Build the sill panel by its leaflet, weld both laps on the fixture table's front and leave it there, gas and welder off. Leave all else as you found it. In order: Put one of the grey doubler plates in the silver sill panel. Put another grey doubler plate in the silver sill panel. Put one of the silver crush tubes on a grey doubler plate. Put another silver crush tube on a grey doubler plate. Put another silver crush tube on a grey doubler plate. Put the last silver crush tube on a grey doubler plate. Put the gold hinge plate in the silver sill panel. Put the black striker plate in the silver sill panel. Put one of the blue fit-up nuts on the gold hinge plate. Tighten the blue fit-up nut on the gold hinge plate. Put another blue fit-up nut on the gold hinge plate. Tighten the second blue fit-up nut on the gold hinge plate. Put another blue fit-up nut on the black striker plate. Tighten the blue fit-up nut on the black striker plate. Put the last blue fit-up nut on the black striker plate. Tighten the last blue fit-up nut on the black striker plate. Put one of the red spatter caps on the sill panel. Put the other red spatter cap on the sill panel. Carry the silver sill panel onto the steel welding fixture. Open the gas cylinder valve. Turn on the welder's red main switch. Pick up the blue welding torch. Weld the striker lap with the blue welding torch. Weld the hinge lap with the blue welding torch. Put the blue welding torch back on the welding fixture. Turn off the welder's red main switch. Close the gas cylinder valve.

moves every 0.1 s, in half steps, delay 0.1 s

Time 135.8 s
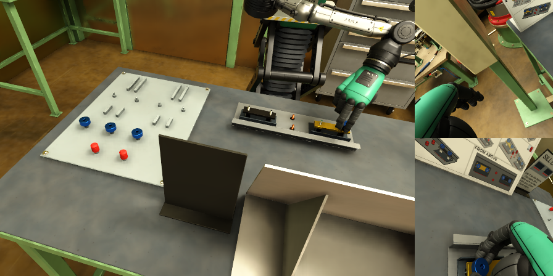C544 R594605377500600500431500428018t518530624i523563626m506564625r490543556l478542551e536548435 L701559407499600501510499599096t515512623i521394624m504394625r487393622l472396602e701569489

R497500501500396500500t499498500i500502500m500502500
R497502501501392498500t499498500i500502500m500503500e405480510
R499500502501392498500i500502500
R500500500501394498500t499498500i500503500m500501500r500499502l500499501
R500500500501398498500m500501501r501497503l501497503e447476513
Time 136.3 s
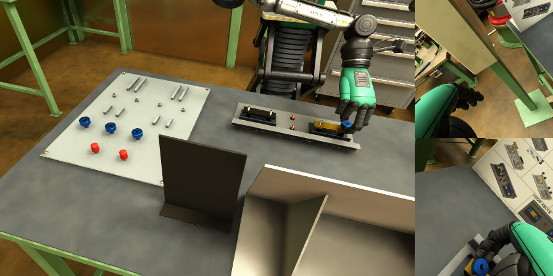C544 R594605377499600500510500401025t517527624i523566625m506567624r490543556l478542551e514543436 L701559407499600501510499599096t515512623i521394624m504394625r487393622l472396602e701569489

R498500499501402498500t498499500i500502500r500499505l501498505e466464503
R498498499501410498500r500499504
R500498500502416496500t499499500l500500502
R499498497502420496500r500500502l500500502
R501500498501418498500m500501500r500500502
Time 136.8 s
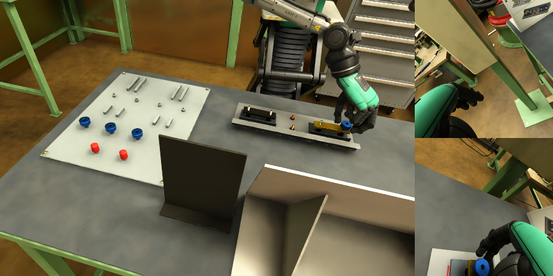C544 R594605377499600500584501445028t515525624i523568626m506568625r490541561l479539556e508538437 L701559407499600501510499599096t515512623i521394624m504394625r487393622l472396602e701568489

R500500500501416498500r500500502
R502500501501410498500t500505500i500495500m500495500r500499504l500500503
R500500500501402498500
R502498501501408498500t500505500i500495500m500495500r500500502
R502498501501428498500t500502499i500499499m500500499
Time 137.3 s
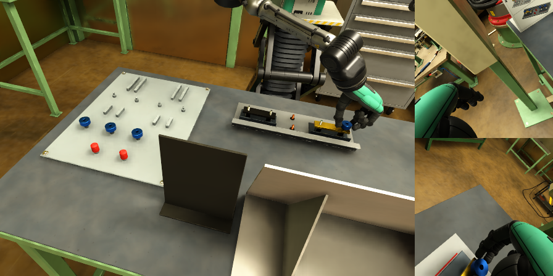C544 R594605377500600500599500510022t515528625i523565626m506565626r490540566l478539559e520543435 L701558407499600501510499599096t515512623i521394624m504394625r487393622l472396602e701568489

R502498501500466500500t500508498i500498499m500498499r500501498l501500498
R500500500499510502500t500513496i499496498m500496498r500500497e485494500
R500500500498552504500t501515496i499495499m500495498r500500497l501501497
R500498500499584502500t501515496i499494499m500495498r500500497
R500498500498596499500t501509498i500496499m500498499r500500497l501500498e401488519
